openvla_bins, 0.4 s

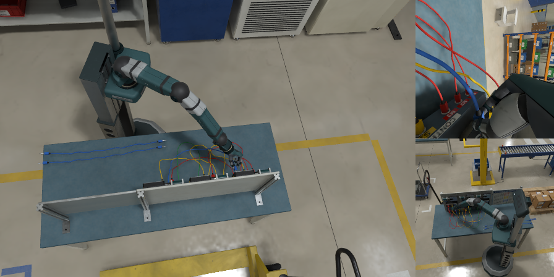R 161 166 1819, -3 90 43, 91 -15 37, 0, tips 15 36 124, 16 58 125, 6 45 63. Base. Camera 2802, 11 -37 -92

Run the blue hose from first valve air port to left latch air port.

129 134 125 130 127 131 0 128 128 128 128 128 128 128 128 128 128 128 128
